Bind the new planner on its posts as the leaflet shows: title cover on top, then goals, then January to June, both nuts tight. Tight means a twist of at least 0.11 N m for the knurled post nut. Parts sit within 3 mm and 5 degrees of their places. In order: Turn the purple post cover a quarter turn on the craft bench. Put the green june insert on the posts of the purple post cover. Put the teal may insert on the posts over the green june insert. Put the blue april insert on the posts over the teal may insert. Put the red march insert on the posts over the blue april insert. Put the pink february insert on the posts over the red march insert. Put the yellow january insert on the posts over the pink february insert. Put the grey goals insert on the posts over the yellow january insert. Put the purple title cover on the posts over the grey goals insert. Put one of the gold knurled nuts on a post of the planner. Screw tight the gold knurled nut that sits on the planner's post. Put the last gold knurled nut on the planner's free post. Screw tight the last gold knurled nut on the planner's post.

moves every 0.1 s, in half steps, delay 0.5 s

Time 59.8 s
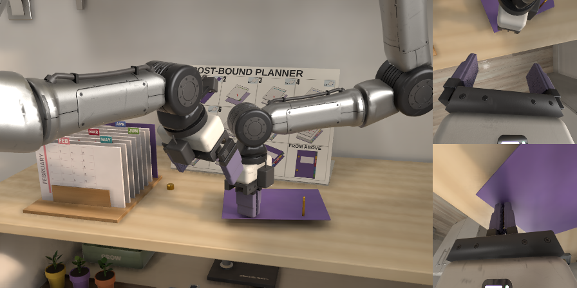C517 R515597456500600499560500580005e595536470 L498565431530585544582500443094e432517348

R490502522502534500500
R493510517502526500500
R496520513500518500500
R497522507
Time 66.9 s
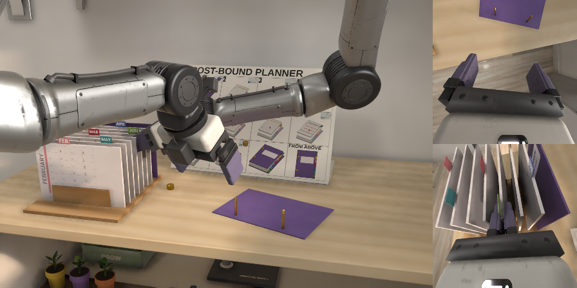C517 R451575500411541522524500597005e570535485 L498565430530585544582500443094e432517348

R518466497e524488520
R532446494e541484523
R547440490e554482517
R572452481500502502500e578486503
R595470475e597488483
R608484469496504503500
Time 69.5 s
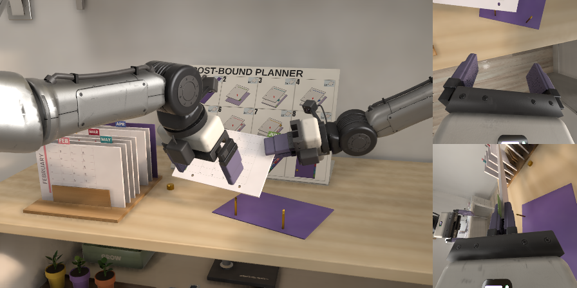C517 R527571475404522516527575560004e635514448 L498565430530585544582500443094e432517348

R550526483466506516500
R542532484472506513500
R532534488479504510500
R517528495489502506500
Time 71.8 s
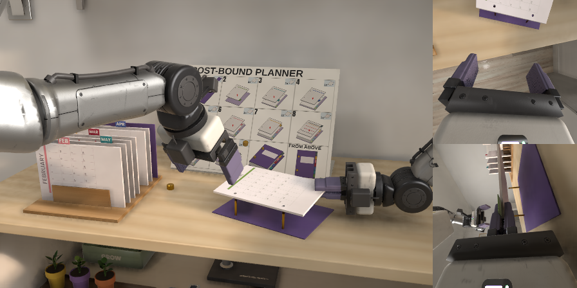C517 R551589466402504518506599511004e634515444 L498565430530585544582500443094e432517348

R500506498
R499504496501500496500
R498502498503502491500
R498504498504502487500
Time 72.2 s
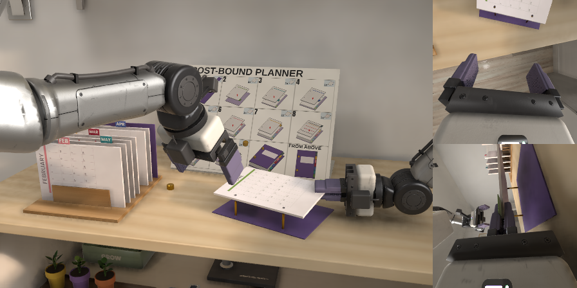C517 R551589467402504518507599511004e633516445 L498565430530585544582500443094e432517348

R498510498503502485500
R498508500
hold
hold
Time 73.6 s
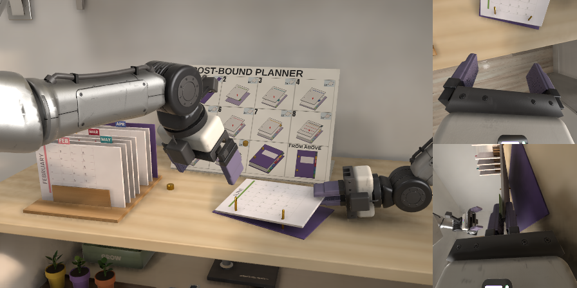C517 R550592466403514520517598513013e634515444 L498565430530585544582500443094e432517348

R498510500481504483500
R500512500478504479500
R500514500476504478500
R504514497476504480500
R511510492479504483500
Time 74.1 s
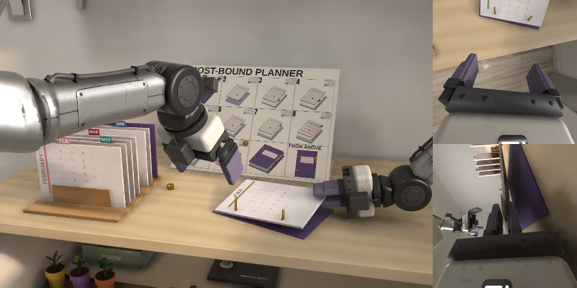C517 R550593467403517520519598509013e635515444 L498565430530585544582500443094e432517348

R524508484486502488500
R538504473
R540482473506498497500
R525446481518496497500
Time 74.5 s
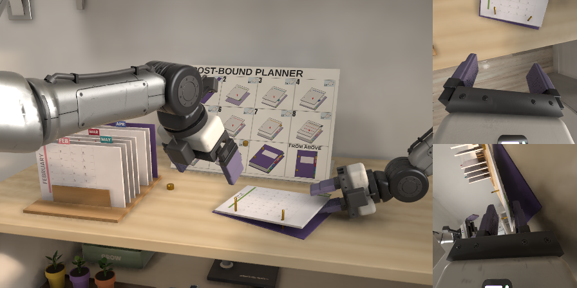C517 R550595466408533519532594493030e637512446 L498565430530585544582500443094e432517348

R497424494528492495500
R464426504533488492500
R435438511537486491483
R415454513537486493500
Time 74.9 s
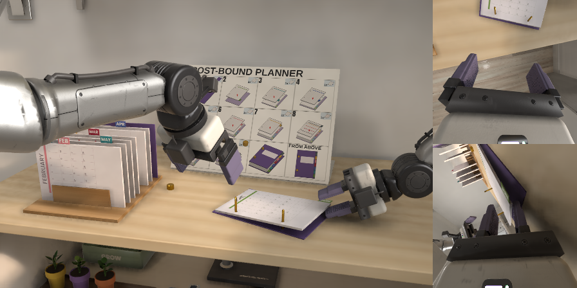C517 R556597463410541517539591485030e639509446 L498565431530585544582500443094e432517348

R405464515537486493500
R400468518537484491500
R400468518535484492500
R402468517535484492500
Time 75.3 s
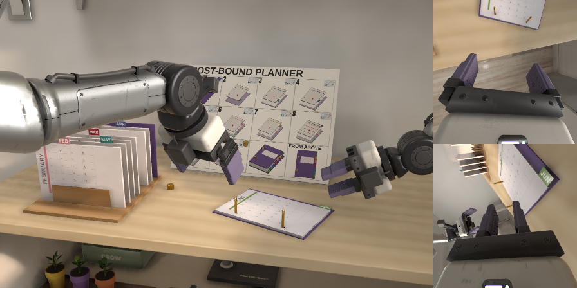C517 R553583462411542519543590506030e645501442 L498565430530585544582500443094e432517348

R401468515535484492500
R402468517535484492500
R402468517535486492500
R402466517535486492500e436554540
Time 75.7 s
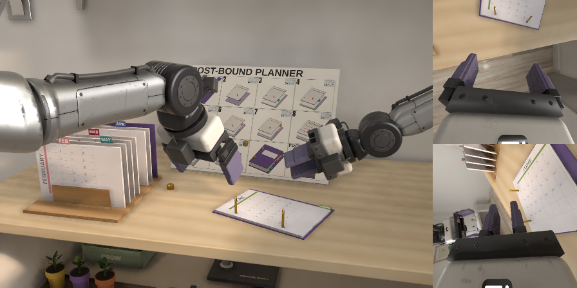C517 R534575465411542520546582534019e640508439 L498565430530585544582500443094e432517348

R401468515535484492500
R402468519537484493500
R402468517535484494500
R401470515535484492500
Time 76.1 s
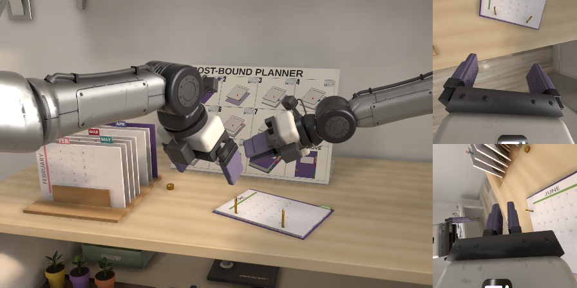C517 R513569469412542521546567558013e630519442 L498565430530585544582500443094e432517348

R403478517535484492500
R407490516535486492500
R415504513533486492500
R419518512531484492500e421514545
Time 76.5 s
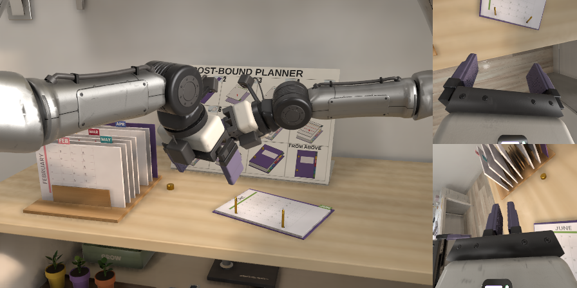C517 R493562473412541523542547578013e616530451 L498565431530585544582500443094e432517348

R427530513527486493500e428508541
R437534513523488494500e436506530
R454532506518490497500
R470522503512492498500
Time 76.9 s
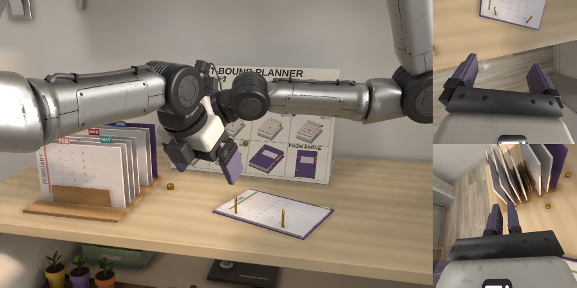C517 R473559476412541523535524591013e598537461 L498565431530585544582500443094e432517348

R486512502508496499500
R494504503
hold
hold
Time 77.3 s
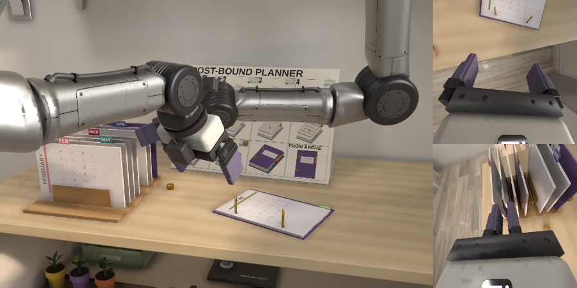C517 R459564479411541523527505596013e583540469 L498565430530585544582500443094e432516348

hold
hold
hold
hold
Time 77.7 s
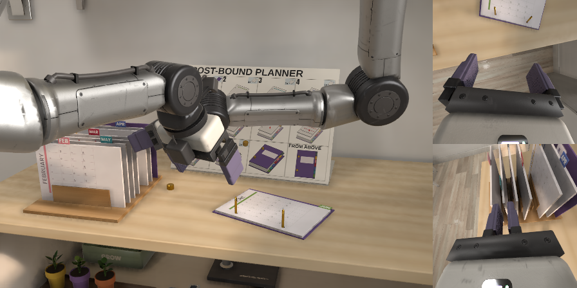C517 R456567479411540522524500597013e579540470 L498565430530585544582500443094e432517348

R490514502
R477526506
R461532509
R455530512500500498500
R461524509
R475516506
R488506502
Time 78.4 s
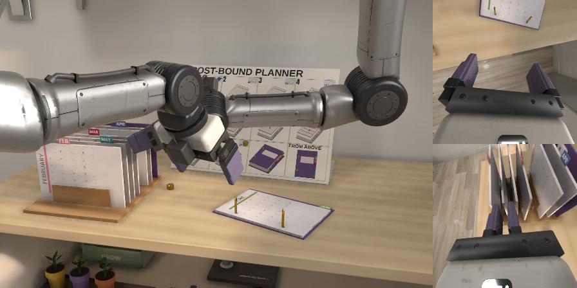C517 R455569480411540522524500597013e578540469 L498565430530585544582500443094e432517348

hold
R500500500
R500502500500500500487
hold
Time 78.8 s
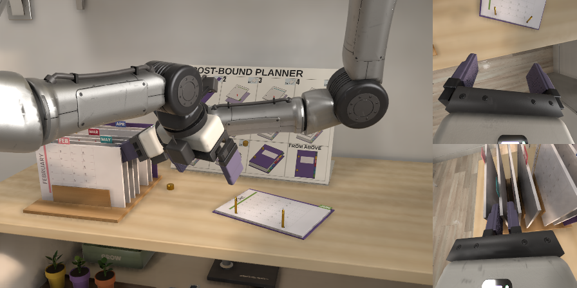C517 R447574482411541522524500597013e569541469 L498565431530585544582500443094e432517348

R500500500
hold
hold
hold
hold
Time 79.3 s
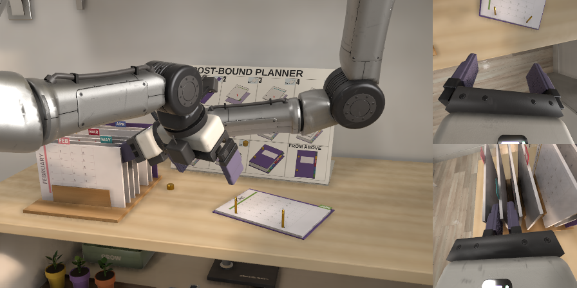C517 R446575482411541522524500597013e567541469 L498565430530585544582500443094e432517348

hold
hold
hold
hold
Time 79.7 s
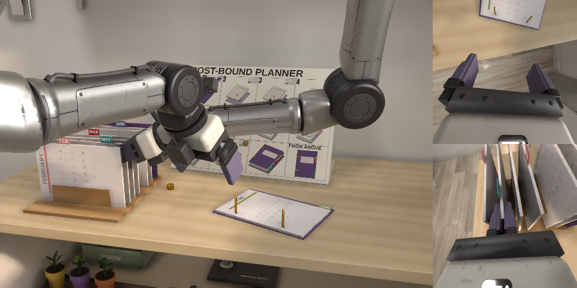C517 R446575482411541522524500597005e567541469 L498565430530585544582500443094e432517348

R508484501
R518468497
R532446494
R547438492
R573450487500498502500e577486513
R598470483e600482503
R614482478496498503500
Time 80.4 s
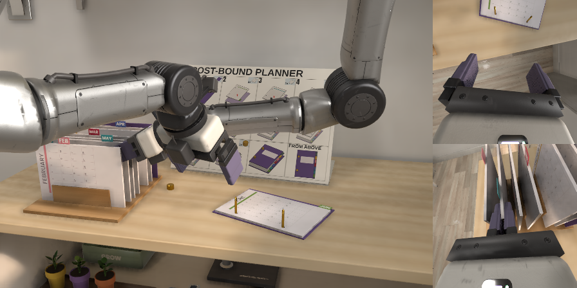C517 R447573481412541522524500597004e568541469 L498565430530585544582500443094e432517348

R616486476491498506500
R614488480483498509500
R615490482477500510500
R615494484474502513500
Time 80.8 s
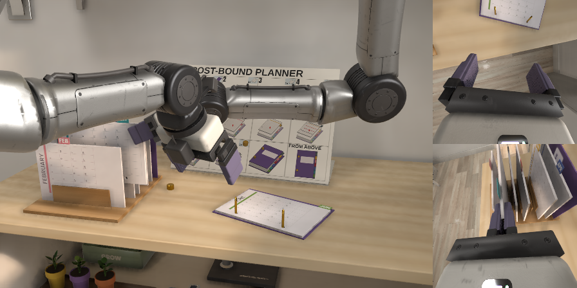C517 R459562479411541521523500597004e579539472 L498565430530585544582500443094e432516348

R609500483470502513500
R593512486466504514500
R574518491464508516500
R560526493464510516500
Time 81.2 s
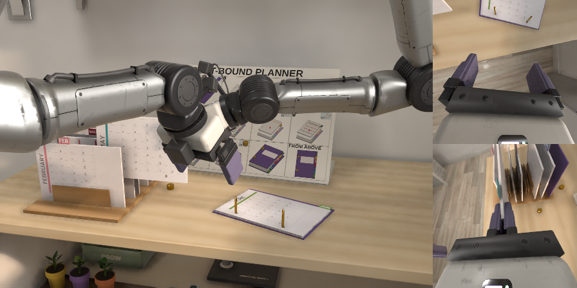C517 R482560475410539517522509597004e602533469 L498565430530585544582500443094e432517348

R557528492464510514500
R556526494464510514500
R558526496464510514500
R556528494464510514500
